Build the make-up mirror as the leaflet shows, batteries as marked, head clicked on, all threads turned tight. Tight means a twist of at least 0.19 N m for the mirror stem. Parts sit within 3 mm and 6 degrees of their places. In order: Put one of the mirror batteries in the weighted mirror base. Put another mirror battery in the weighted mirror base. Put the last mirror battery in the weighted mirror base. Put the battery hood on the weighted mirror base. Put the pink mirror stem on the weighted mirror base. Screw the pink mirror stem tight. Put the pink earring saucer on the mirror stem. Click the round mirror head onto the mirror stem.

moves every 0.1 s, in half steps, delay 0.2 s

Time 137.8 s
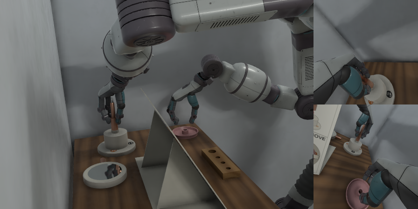C517 R519621584500600500402500521044t521526653i534590655m509590654e648611587 L447604557500600501583500444021t521463653i535421655m509423655e488507435

L500496502498416502500t500501500i499499500m500496500e499524569
L500498502498436502500
L500498502496458503500m500501500
L500502500496476501500m500501500
L498498500498488500500
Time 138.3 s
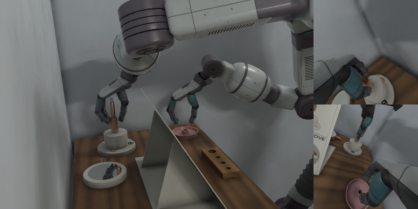C517 R518621584500600500402500521044t521526653i534590655m509590654e648611587 L447604557500600501600499506030t521467653i534417655m509416654e487514448

hold
hold
hold
Lt500497500i500504499m500503500
L500500500500502500500t500496501i500506500m500504501
Lt500496500m500504500
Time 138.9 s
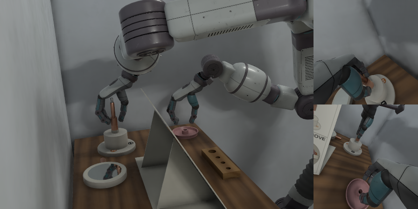C517 R519621584500600500402500521044t521526653i534590655m509590654e648611587 L447604557500600500599500514029t521467653i534417655m509417654e488515451

L500500498500502500500t500496500i500504500m500505500
L500502500500504500500t500495500i500499500m500505500
L500502500500506500500t500500499m500505500
L502504500500508500500t500499500i499502500m500500499e499492492
L500506500500516500500t501486496i499509498m500505497
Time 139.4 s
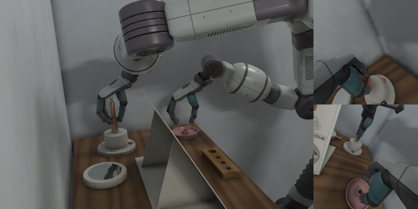C517 R519621584500600500402500521044t521526653i534590655m509590654e648611587 L447604557500600500599500512019t521462654i534421655m509424655e487515451

L500506500500536500500t502476492i498514496m499510495
L500506498502556500500t503472490i498515495m499512495e500484449
L500504498502582500500t504470489i497516495m499513495
L500504498502596498500t504468487i497518494m499514494e504470433
L500504498502580498500
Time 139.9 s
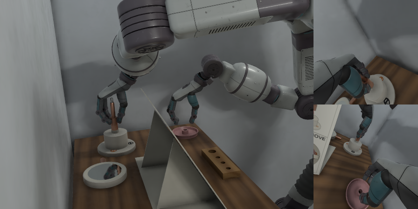C517 R519621584500600500402500521044t521526653i534590655m509590654e648611587 L447605557500600500598500480015t521460653i534423655m508425653e487512445

L498504500502556498500i497519493
L498504500502544498500e500478488
L498504500502538500500
L498504500502524500500
hold
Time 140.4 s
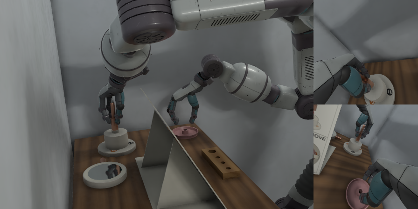C517 R519621584500600500402500521044t521526653i534590655m509590654e648611587 L447605557500600500569500428014t523459653i534422655m508427653e488505435

hold
Lt500469487m500512495
hold
hold
hold
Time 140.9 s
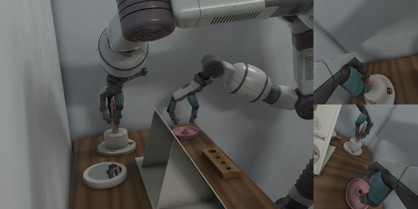C517 R519621584500600500402500521044t521526653i534590655m509590654e648611587 L447605557500600501564501423014t523459653i533422655m508427653e488504434

hold
L500500500
hold
hold
hold
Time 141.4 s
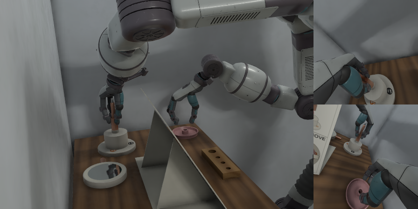C517 R519621584500600500402500521044t521526653i534590655m509590654e648611587 L447604557500600500564501423014t523459653i533422655m508427653e488504434

L500502500500498500500t499475491i498516495m500510496
L500504500500496498500t500490497i499506498m500504498
L500504500500492498500t501500500i500499500m500499500
L500502500498484498500t500501500
L502500500498468500500i500499500m500499500
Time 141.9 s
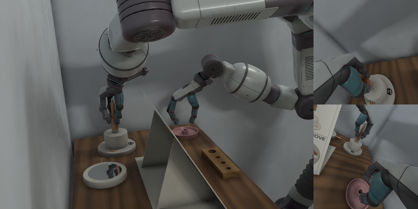C517 R519621584500600500402500521044t521526653i534590655m509590654e648611588 L447604557500600501566501425016t522460653i534422655m508426653e488504434

L502500502500448500500t501500500i500499500e500526514
L502500502500426500500t501502500i499498500m500498500
L503498504498408500500t501505500i499495500m500494500e497532557
L503498506498400502500t500506500i500496500
L501496506496400503500t499503500i500499499m501496500e498528589
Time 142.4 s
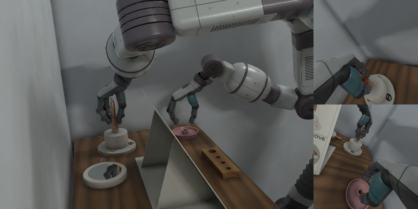C517 R518621584500600500402500521044t521526653i534590655m509590654e648611588 L447604557501600501589499454020t522462653i534419655m508424654e488510437

L502500502496400501500
L500498502496400503500m501499501e508532602
L502500502496398501500i500501500
L501498504496400501500e518540600
L502504502496400501500
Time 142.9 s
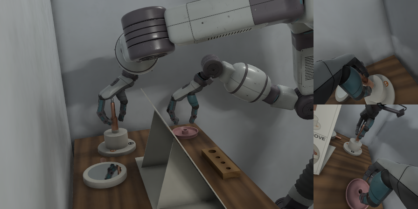C517 R518621584500600500402500521044t521526653i534590655m509590654e648611588 L447604557500600502587499549029t522467653i533417654m509418654e488519457

L501500504496404501500e524536589
L502500502496426499500e517516572
L502500502496452499500
L500500500498474500500
L500500500498486500500
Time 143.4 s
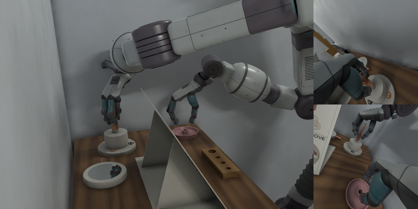C517 R518621584500600500402500521044t521526653i534590655m509590654e648611587 L448604558500600501526499596029t522467653i533418654m509417655e493528479

hold
hold
hold
hold
Lt500497500i500503500m500504500
L500500500500502500500t500496500i500504500m500506500
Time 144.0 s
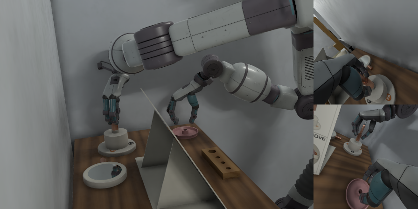C517 R519621584500600500402500521044t521526653i534590655m509590654e648611588 L448604558500600500517500599029t522467653i533418654m509417655e494529483

Lt500496500i500504500
Lt499496500i500504500m500506499
L500500500500502500500i500499500m500506500
Lt500501500i500499500
L500502500502504500500t500494499i500504499m500502499
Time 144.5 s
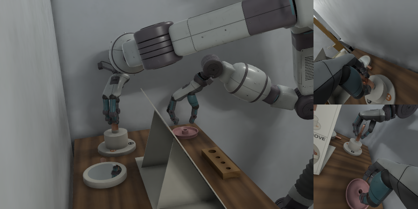C517 R519621584500600500402500521044t521526653i534590655m509590654e648611588 L448604558500600500518500598020t522463653i533421655m509425654e494529483

L500504500502504500500t502482495i499510498m500507496
L500506500500508500500t502479493i499511497m499508495
L500508500500514500500t502478493i498510497m499509496e497492492
L500506500500526500500t502476491i498512496m499510495e491486481
L500506500500536500500t502473490i498514495m500511495
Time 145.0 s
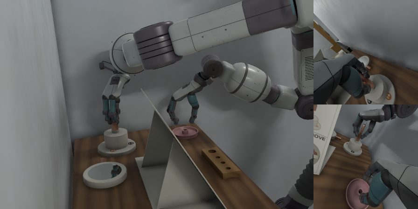C517 R519621584500600500402500521044t521526653i534590655m509590654e648611587 L448604558500600500524500597015t522461653i534423654m509427654e494529482

L500506498500542500500t502470488i498517494m500512494
L498506498500544500500t501469488i498518494m499513494
L498506500502544500500e488480463
L498506500502542498500
L498506498500532498500
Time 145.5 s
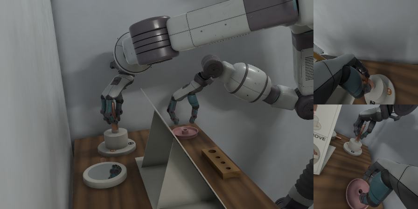C517 R519621584500600500402500521044t521526653i534590655m509590654e648611588 L448605558499600500554501584014t524459652i534422654m508428653e491525475

L498506498500522500500
L498506500500516500500t497470488m501510495
L498506500502516500500
L496506501502516500500
L498502500500500500500
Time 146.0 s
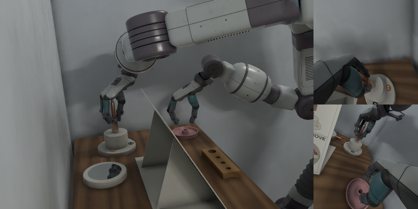C517 R519621584500600500402500521044t521526653i534590655m509590654e648611588 L448605558500600500572501570013t526459652i534422655m508429653e490522469

Lt495470488
hold
hold
Lt494470488
hold
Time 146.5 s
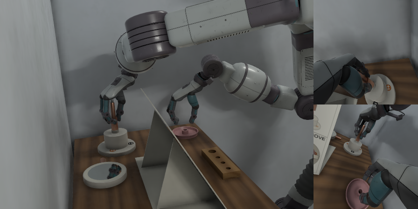C517 R519621584500600500402500521044t521526653i534590655m509590654e648611588 L448604558500600500572500569014t526459652i535422655m508429653e489522468

hold
hold
hold
Lt493471488
hold
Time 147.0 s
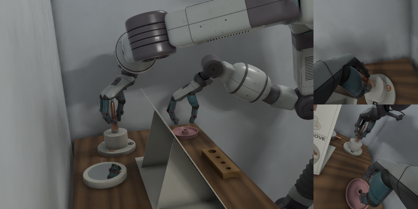C517 R519621584500600500402500521044t521526653i534590655m509590654e648611588 L448604558500600500572500569014t526459652i535422655m509428653e489522468

hold
hold
hold
hold
hold
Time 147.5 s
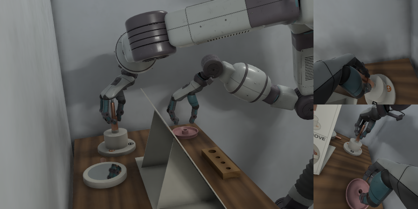C517 R519621584500600500402500521044t521526653i534590655m509590654e648611588 L448604558500600499572501569014t525459652i535422655m509428653e489522468

L500504500
L500506500
L500508500
Lt493471488i496518493
L500510498502504500500
L498510498502506500500
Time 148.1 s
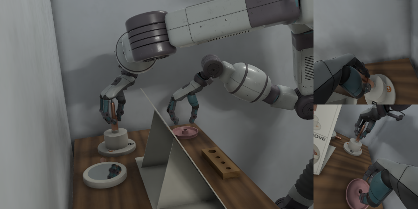C517 R519621584500600500402500521044t521526653i534590655m509590654e648611588 L448604558500600499572501569014t524459652i535422655m509428653e490522468

L500510498500510500500
L500510498500512500500
L500510498502512500500
L500508498502510500500
L498508500502508500500t494471488i496519493m500510496
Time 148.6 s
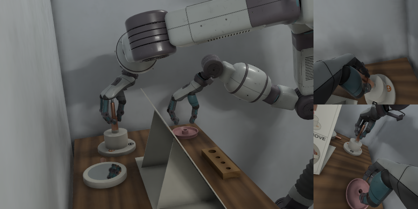C517 R519621584500600500402500521044t521526653i534590655m509590654e648611587 L448605558499600499576501565014t524459652i535422654m508428653e489521467

L498510500500506498500
L498510500500506498500
L498510500500506500500
L500510500502506500500
L500510500502506500500
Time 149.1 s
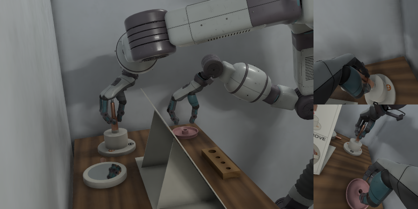C517 R519621584500600500402500521044t521526653i534590655m509590654e648611588 L448605557500600499580501560013t522459652i534422654m508429653e489521465

L498502500500500500500
Lm500508497
hold
hold
hold
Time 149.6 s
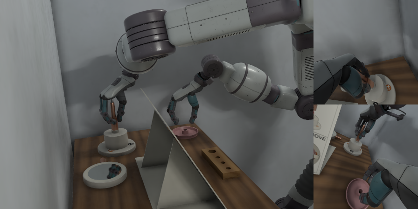C517 R519621584500600500402500521044t521526653i534590655m509590654e648611588 L448605557499600499580501560013t522459652i534422654m508429653e489521465

hold
hold
hold
hold
R504502501t500502500i500497500m500498500
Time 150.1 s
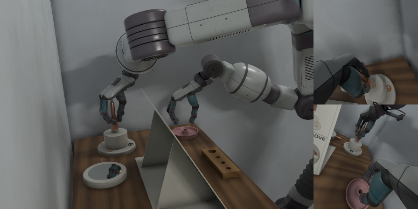C517 R519621584500600500402500521044t521526653i534590655m509590654e648611588 L448605557499600499580501560013t521459652i534422654m508429653e489521465

R509506503498500498500i500499500m500499500
R506508501t501506500i500497500m500498500
R502512500t500501500i500499500
R500520500t500502500i500498500 Lt498472489i496520493
R500528500t500498500i501500500
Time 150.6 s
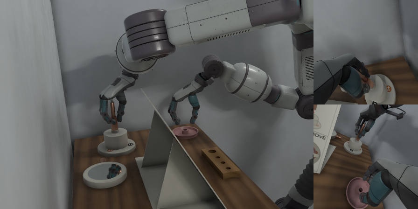C517 R520622584500600499402501521040t521529653i534589655m509589654e650611588 L448605557499600499580501560013t520458652i534422654m508428653e489521465

R500534500i500501500
R502536500i500501500
R500530500
R500520500 Lt500471489
R500512500
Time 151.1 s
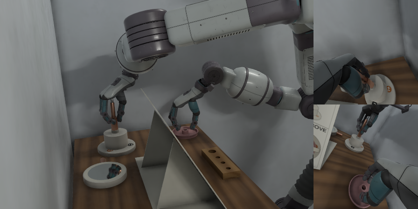C517 R520629584501600499402501521039t521529653i534588655m509588654e653610586 L448605557499600499580501559013t519459652i534422654m508428653e489521465

hold
hold
hold
Lt500485495i498510497m500505498
L500502500t501500500i500500501m500501500
L500502500500502500500t500501500i500499500m500499500
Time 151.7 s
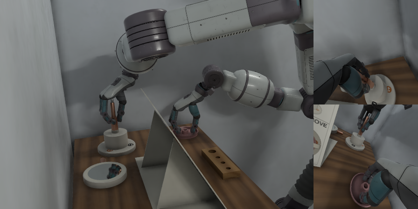C517 R520632584501600499402501521039t521529653i534588655m509588654e654610585 L448605557499600499580501559013t519459652i534422654m508428653e489521465

hold
Lt500500499i500499499m500499500
L500500500502502500500m500498500
Lt500505500i500496500m500494500
Lt501509501i499492500m501487501
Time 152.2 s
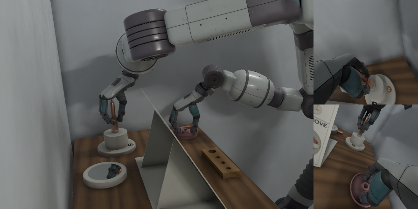C517 R520632584501600499402501521039t521529653i534588655m509588654e654610585 L448605557499600499581501559018t519461652i535420654m508427653e489521465

Lt501504501i499497500m501491501
Rt500503500i500496500m500497500 Lt501503501i499497500m501494501
Rt500504500i500495500m500496500 Lt501504500i500496500m500495500
Ri500495500 Lt501507500i500493500m500494500
Rt500503500i500495500m500496500 Li500496500
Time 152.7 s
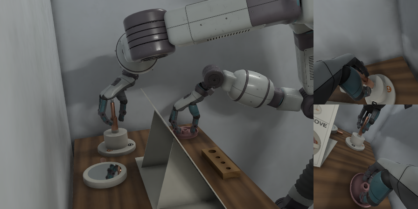C517 R520632584501600499402501521036t522530653i534586655m509587654e654610585 L448605557499600500582501558033t520468653i534414654m509416654e489521464

Rt500503500i500495500m500496500 Li500499500
Ri500495500m500496500 Li500501500
Rt500503500i500495500m500496500
Rt500503500i500495500m500496500
Rt500503500i500498500m500496500
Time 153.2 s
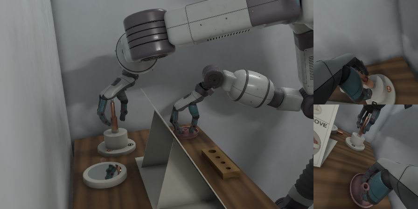C517 R520632584501600499402501521025t522534653i534578655m509581654e654610585 L448605557499600500581501558044t521474653i534409654m509410654e489521464

Rt500498500i500500499m500496500
Rt500501500i500498499m500501500
Rt500507498i499495499m500499499
Rt501513497i499493499m500497498
Rt501509498i499495499m500497499
